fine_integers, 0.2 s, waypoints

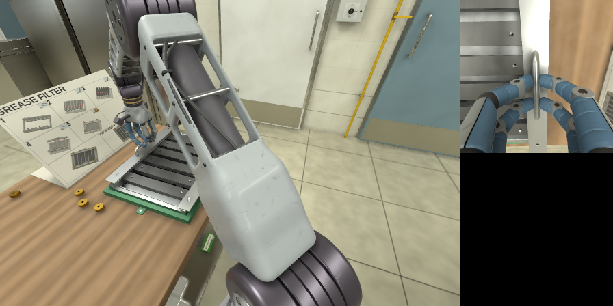R 944 -132 89, 1 2 -100, 92 38 2, 4, tips 19 -10 146, 18 10 146, -18 10 146, -18 -10 146. Base. Camera 277 126 535, 53 -58 -62, -74 -67 0
94368,-13173,8925,17483,26099,330,376,1854,-989,14646,1842,987,14636,-1842,966,14613,-1842,-1011,14633,0,0,0

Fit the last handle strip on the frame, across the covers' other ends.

94293,-13237,8525,17495,26117,357,0,1851,1071,13571,1842,-1798,13059,-1842,-1816,13030,-1842,1855,12972,3,-9,-4
